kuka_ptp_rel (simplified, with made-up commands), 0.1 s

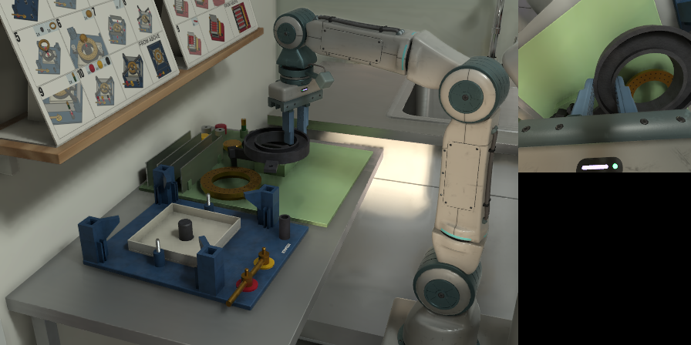R joints 6 -5 -7 91 -2 94 16, 400 -89 130, 0 -3 -100, 48 88 -2, 26. Torso joints 109. Base. Camera 58 1060 623, 31 -84 -43, -94 -34 -1

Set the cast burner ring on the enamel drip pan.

PTP_REL {A1 -1.44, A2 1.09, A3 2.03, A4 -1.40, A5 0.05, A6 0.46, A7 4.72}
GRIP(16.2)
